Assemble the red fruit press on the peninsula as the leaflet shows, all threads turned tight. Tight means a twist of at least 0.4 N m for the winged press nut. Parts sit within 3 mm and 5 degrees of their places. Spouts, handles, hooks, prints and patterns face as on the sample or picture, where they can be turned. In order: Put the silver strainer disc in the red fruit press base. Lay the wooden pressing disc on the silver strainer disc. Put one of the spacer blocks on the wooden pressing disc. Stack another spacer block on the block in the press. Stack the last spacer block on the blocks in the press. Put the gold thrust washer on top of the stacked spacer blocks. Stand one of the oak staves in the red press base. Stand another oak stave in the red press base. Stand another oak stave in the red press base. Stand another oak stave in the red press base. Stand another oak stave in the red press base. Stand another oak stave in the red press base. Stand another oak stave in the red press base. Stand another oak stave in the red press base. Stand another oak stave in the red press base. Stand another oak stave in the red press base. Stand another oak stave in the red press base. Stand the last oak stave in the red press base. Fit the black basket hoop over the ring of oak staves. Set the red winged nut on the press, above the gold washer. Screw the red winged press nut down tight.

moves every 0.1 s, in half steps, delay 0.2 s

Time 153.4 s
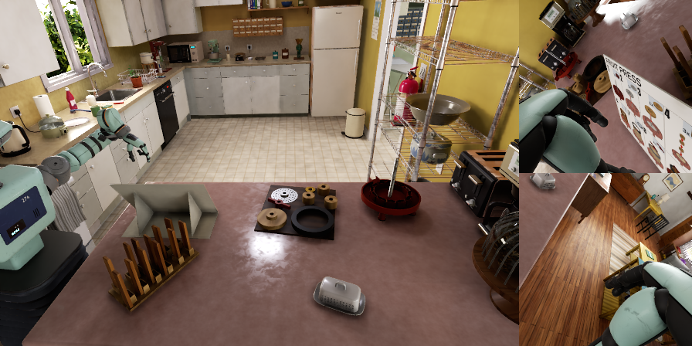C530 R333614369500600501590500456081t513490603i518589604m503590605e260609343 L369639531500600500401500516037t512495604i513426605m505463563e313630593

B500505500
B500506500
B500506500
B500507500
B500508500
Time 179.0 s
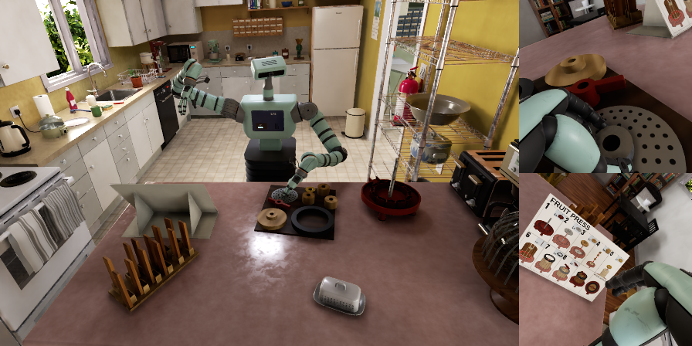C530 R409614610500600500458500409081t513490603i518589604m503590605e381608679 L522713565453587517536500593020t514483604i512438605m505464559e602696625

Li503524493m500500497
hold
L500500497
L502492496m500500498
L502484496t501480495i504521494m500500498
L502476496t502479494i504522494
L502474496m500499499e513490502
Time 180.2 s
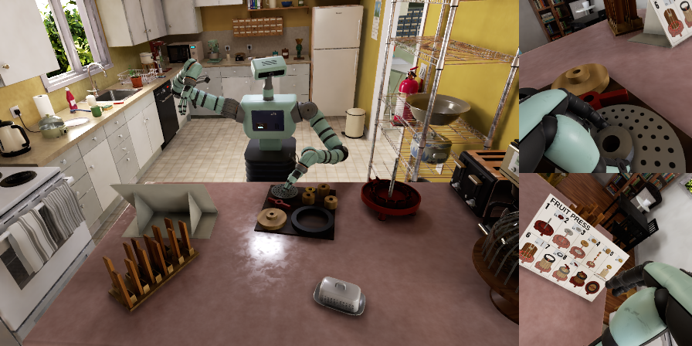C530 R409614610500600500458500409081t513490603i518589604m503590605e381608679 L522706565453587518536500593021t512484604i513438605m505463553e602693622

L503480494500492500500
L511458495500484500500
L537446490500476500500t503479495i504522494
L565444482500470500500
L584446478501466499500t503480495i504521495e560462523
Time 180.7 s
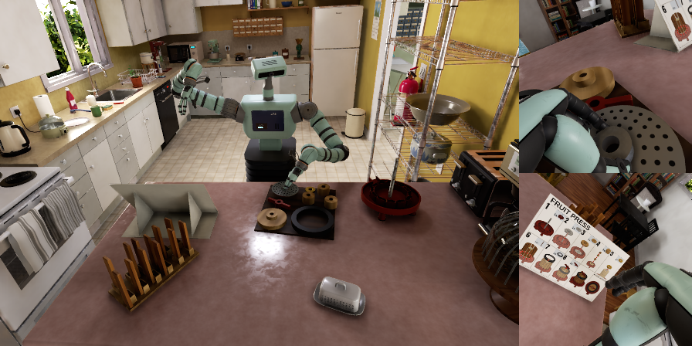C530 R409614610500600500458500409081t513490603i518589604m503590605e381608679 L524700564452587513528500596021t512484604i512438605m505463553e605689621

L591450474501466499500e562460527
L593450472500466500500
L591450474500466500500
L590450475500466500500t503481495i501520494
L590450475500466500500t503482496i501519495
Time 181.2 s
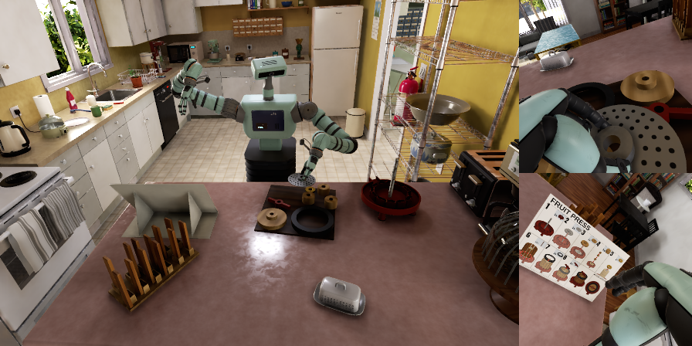C530 R409614610500600500458500409081t513490603i518589604m503590605e381608679 L547685559450587498496500600021t512484604i514438606m505463553e618679625

L591450474501464499500e547450532
L590450475501464499500i502518495
L590448472499466499500t503483496
L590448472499466499500i503517496
L591448474500464500500i503517496
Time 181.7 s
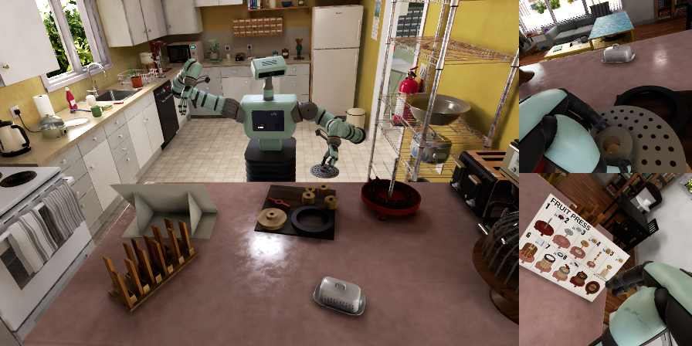C530 R409614610500600500458500409081t513490603i518589604m503590605e381608679 L573671553454587482463499593021t513484604i512438605m505463553e627666630

L588448474500464500500t502481496i503518496e529450530
L588448474500466500500t502480495i502520495
L590450472500466500500t502479495i503521494
L590452472499464499500
L593454472499464499500t502481495i503520494
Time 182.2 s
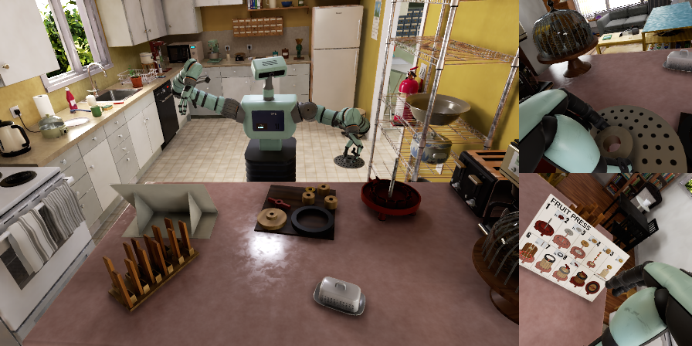C530 R409614610500600500458500409081t513490603i518589604m503590605e381608679 L598656547461587468435499576021t513484604i512438606m505463553e631654632

L594462471500464500500e511466517
L597476471500464500500e507476510
L598492470500464497500t503478494i502521494
L594504471500466497500t503477494
L576508475499472499500
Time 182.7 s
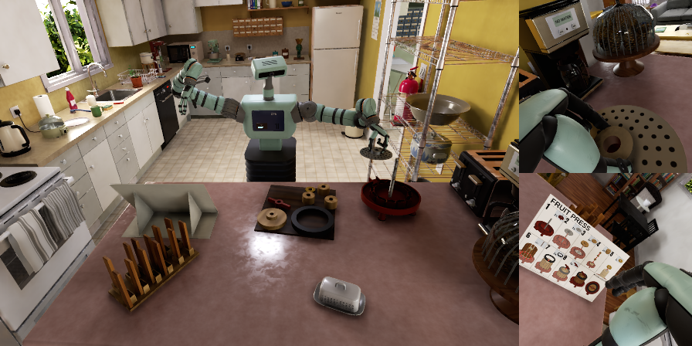C530 R409614610500600500458500409081t513490603i518589604m503590605e381608679 L625647540474587457414499551021t513485604i513439605m505463553e629648628

L553508480499480499500
L527506488t502478494
Lt502479495i503520495
Lt502480495i503519495
L500498494500498500500
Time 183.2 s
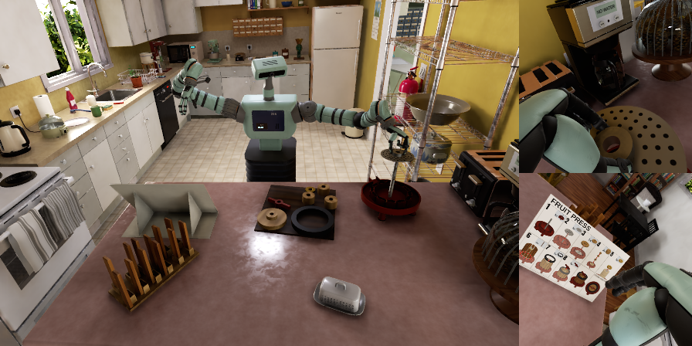C530 R410614610500600500458500409081t513490603i518589604m503590605e381608679 L640648536483587454406500534021t513484604i512439605m505463553e628648626

L500500494t502481496i503518496
Lt502482496
L500502494i503517496
L500510492501500499500t502483496
L499518490506500497500
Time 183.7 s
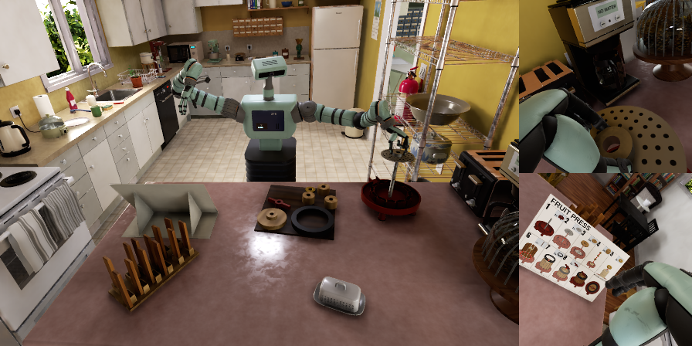C530 R410614610500600500458500409081t513490603i518589604m503590605e381608679 L640648536484587453406500534021t513484604i512438606m505463553e628648626

L500522492
L500522494t502482496i502519495
L502524496
L502528496
L502538496500500500500
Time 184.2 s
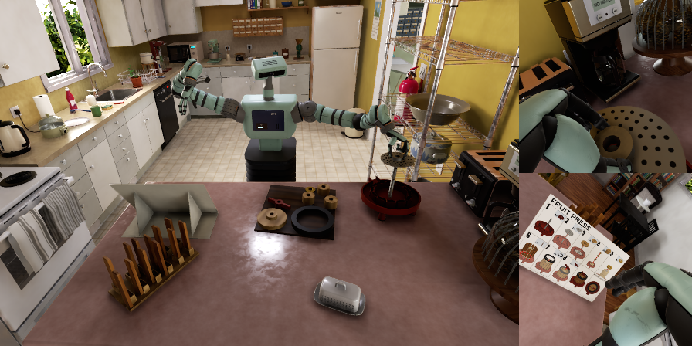C530 R410614610500600500458500409081t513490603i518589604m503590605e381608679 L640654535485588456406501534021t513484604i512438606m505463553e628650626

L502550496
L500558494
L502564496
L500566497
L500564497
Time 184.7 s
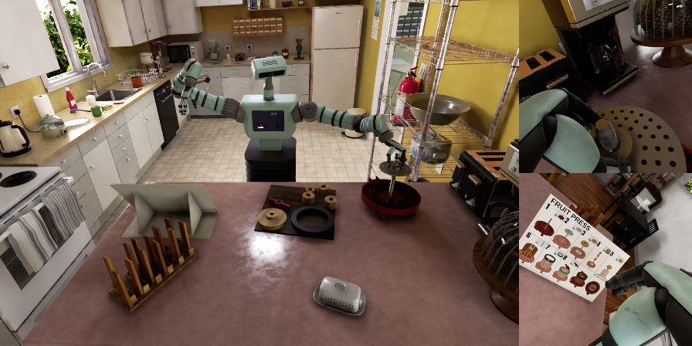C530 R410614610500600500458500409081t513490603i518589604m503590605e381608679 L640667535485588456406501534021t512484604i512438606m505463553e629657629

L502564496
L502566496
L500566497
L500564497
L500560497
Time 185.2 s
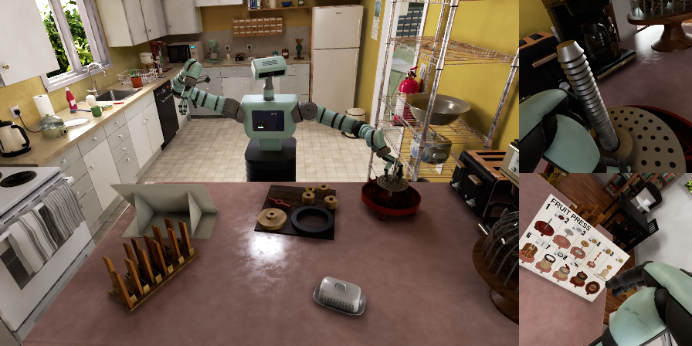C530 R410614610500600500458500409081t513490603i518589604m503590605e381608679 L640686536485588456406501534021t512484604i512438606m505463553e629665632

L500552497
L502540496
L502528496
L500514497
hold
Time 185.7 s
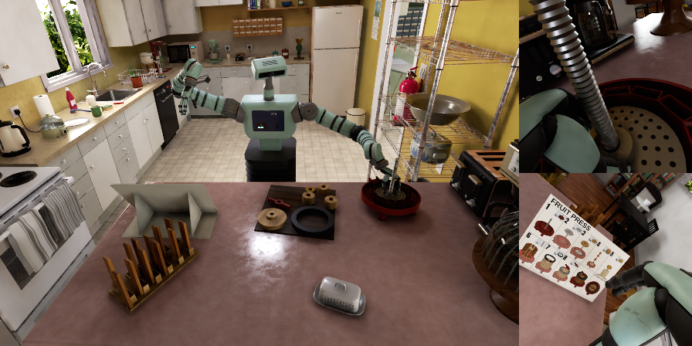C530 R410614610500600500458500409081t513490603i518589604m503590605e381608679 L640700536484588456406500534021t512484604i512438606m505463553e628670634

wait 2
L500502494t501491498i501509498
Lt500499500i500500501
Lt500501500i500499500
Lt500502500i500499500
Lt500502500i500499499
Lt500503500i500498500
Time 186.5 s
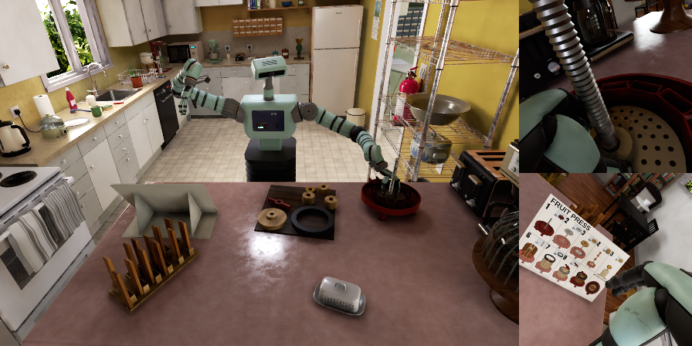C530 R409614610500600500458500409081t513490603i518589604m503590605e381608679 L640700536485588456406501534024t512486604i512436606m505463553e628671633

Lt500506500i500492500m500501503
Li501494500m500500505
Lm500500505
Lt500501500m500500505
L502504496m500500505
Li500501500
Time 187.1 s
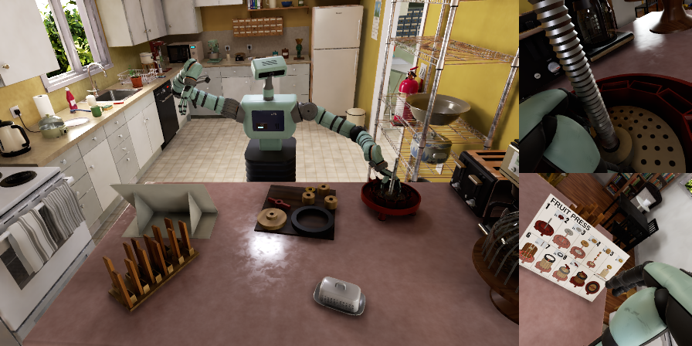C530 R409614610500600500458500409081t513490603i518589604m503590605e381608679 L640700536485588456406501534033t512492604i513429606m505463558e628671633

hold
hold
L510492513
L513478531
L512464550500502500500
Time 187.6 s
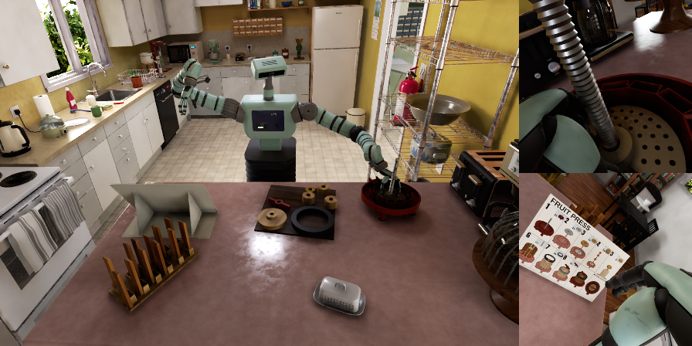C530 R409614610500600500458500409081t513490603i518589604m503590605e381608679 L640699537485588456406501534033t512492604i513430606m505463562e629670635

L500458555500504500500t500501500i500499500
L457470527500508500500
L414488494501512501500i500498500
L397496476501514501500
L395498473501514501500t500502500i500498500
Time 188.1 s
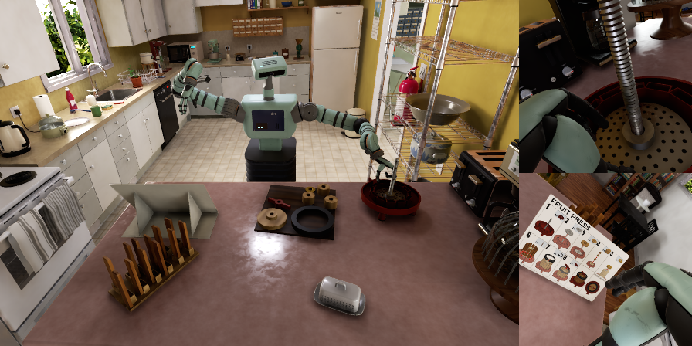C530 R410614611500600500458500409081t513490603i518589604m503590605e381608679 L632691547482588456408501540034t512492604i513429606m505463562e634664643

L396498475500512503500
L397498479499512501500i500498500
L397496479499514501500
L397496479500514503500t501502500
L397496476501514501500
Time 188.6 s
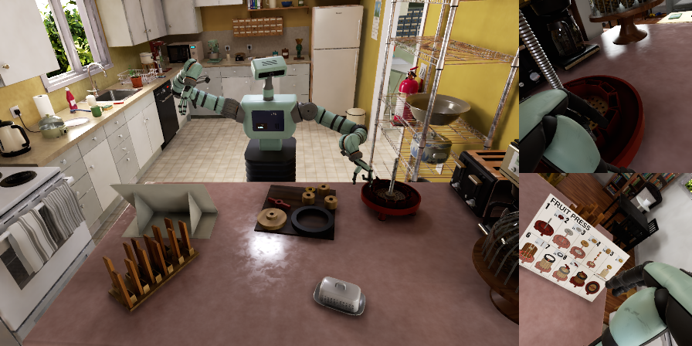C530 R409614610500600500458500409081t513490603i518589604m503590605e381608679 L602689541477588459414501551037t512494604i513427606m505463562e627669631

L396496475500514500500t500502500i500499500
L396498475499514501500
L397498476499512501500t500502500i500498500
L396496478500512503500
L396496478500514503500t500502500i500498500
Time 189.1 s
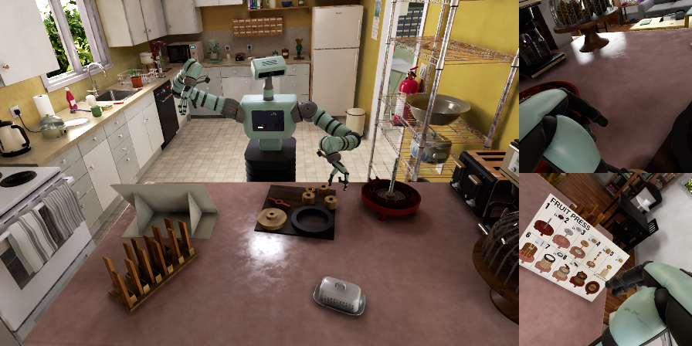C530 R409614610500600500458500409081t513490603i518589604m503590605e381608679 L573687535471588462421501561040t513496604i513425606m505463562e613674617

R500502497 L397496476499514501500e454498466
L396498475499514501500i500498500e451496466
L394500476500514503500t500501500e446498469
L396504478500514503500t500501500e444498473
L397510479499514501500
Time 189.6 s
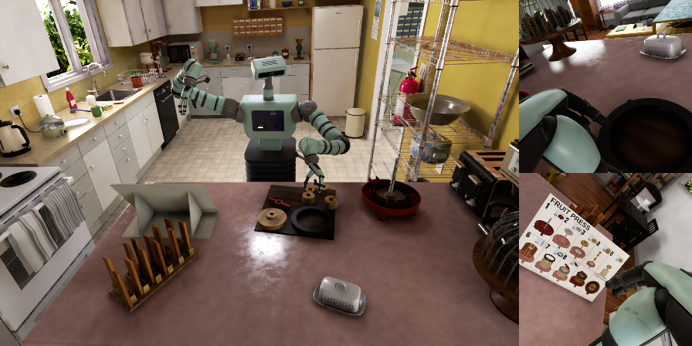C530 R409614610500600500458500409081t513490603i518589604m503590605e381609679 L544686530466587466429500571043t513498604i513423606m505463562e595674604

L397520482499514501500
L401530486500514500500
L408536488500512500500
L428530488500510503500
L449524490500506503500
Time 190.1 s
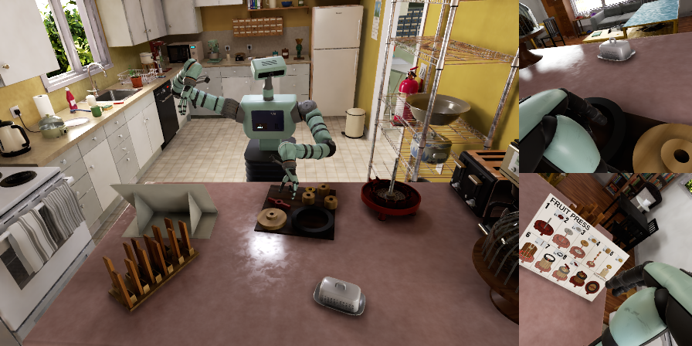C530 R409614610500600500458500409081t513490603i518589604m503590605e381608679 L516691527462587470439500579044t513499604i513423606m505463562e575674599

L475516494
L494508494499502501500
hold
hold
L498518486i500499500
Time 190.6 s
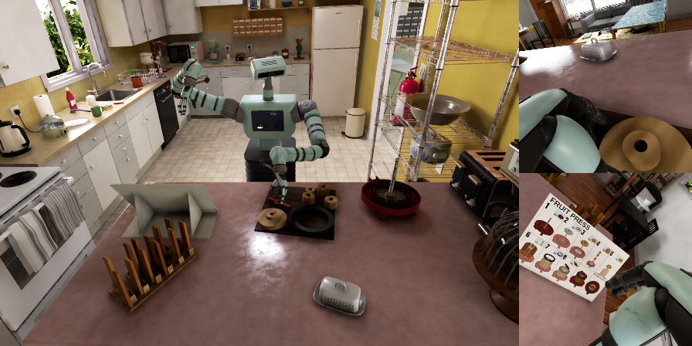C530 R409614610500600500458500409081t513490603i518589604m503590605e381608679 L509693526460587471442501581044t513499604i513423606m505463562e571674598

L492532477t500499500i500501500
L489546469t500495500i500503500e496502501
L487554466t500498500i500501500e492502500
L485548470t500497500i500502500
L485542476t500490500i500509500m500500498
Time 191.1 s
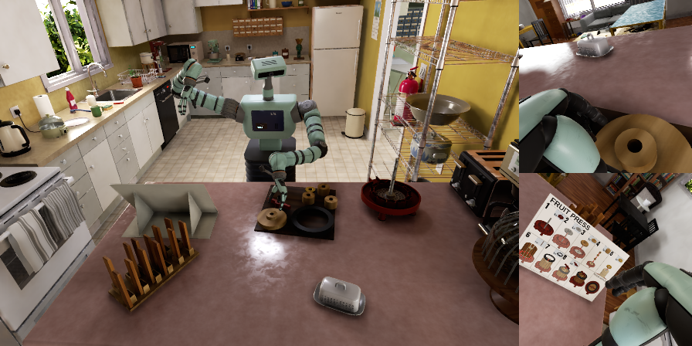C530 R409614610500600500458500409081t513490603i518589604m503590605e381608679 L507701521460587471442500581040t513496604i513424606m505463562e567674598

L485536481t500499500i500500499m500501500
L488530484t500492500i500507500
Lt500503500i500498500m500500501
L497508491t500503500i500499500
hold
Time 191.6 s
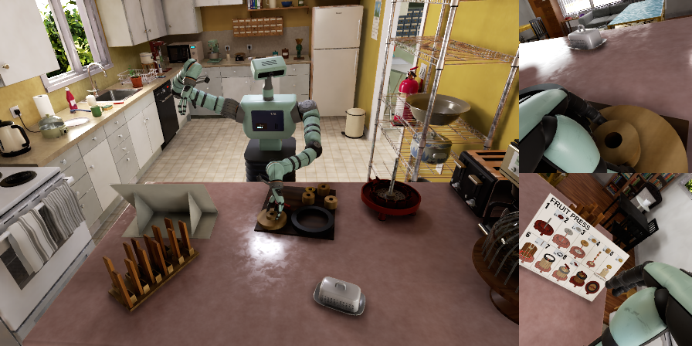C530 R409614610500600500458500409081t513490603i518589604m503590605e381608679 L504709518460587471442500581031t513491605i513430606m505464562e561675598

Lt500503500
Lt500498500i500503500
Lt500495500i500505500
Li500505500
Li500505500
Lt499496500i500505500
Li501500500
Lt500497500i501503500
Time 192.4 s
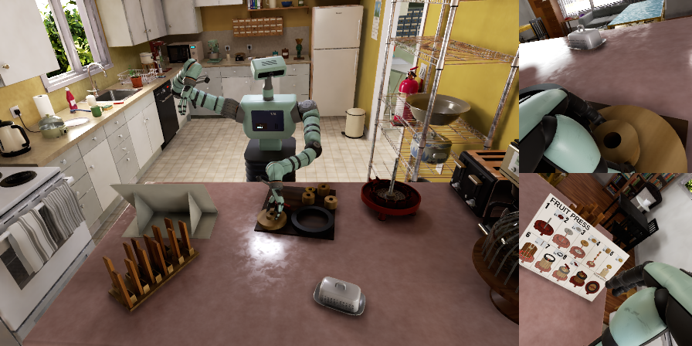C530 R409614610500600500458500409081t513490603i518589604m503590605e381608679 L504709518460587471442500581029t513490605i512433605m505463562e561675598

Lt500489499i501512499m500500498
Lt501481497i502521496m500500497
Lt501479496i502522495
Lt501476495i502523494m500500497
hold
Lm500500497
hold
Lt501484497i502516497m500500497
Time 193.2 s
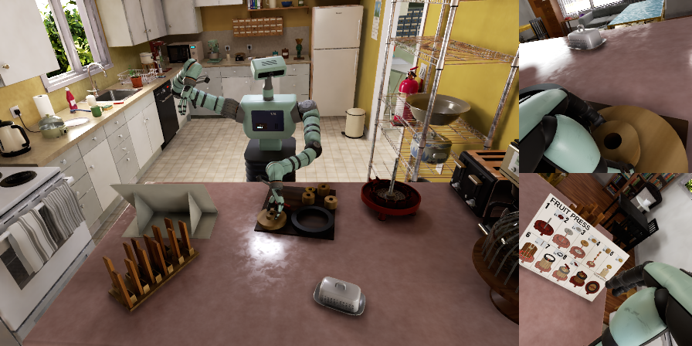C530 R409614610500600500458500409081t513490603i518589604m503590605e381608679 L504709518460587471442500581027t513488605i512435605m505463558e561675598

L499504493t501490499i501509499
L499486493t501491499m500500498
L502464493m500500498
L514438495t501487498i501513498m500499498
L533422499503502500500t501484497i502515497
L558432503t501482497i502517497e576488499
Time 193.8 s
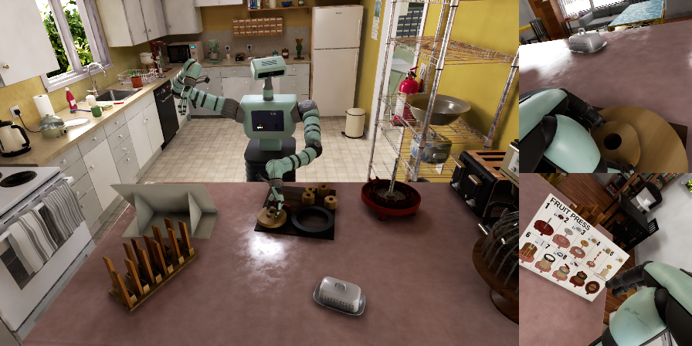C530 R409614610500600500458500409081t513490603i518589604m503590605e381608679 L504703518460587471442500581028t513489605i512434605m506463554e563672597

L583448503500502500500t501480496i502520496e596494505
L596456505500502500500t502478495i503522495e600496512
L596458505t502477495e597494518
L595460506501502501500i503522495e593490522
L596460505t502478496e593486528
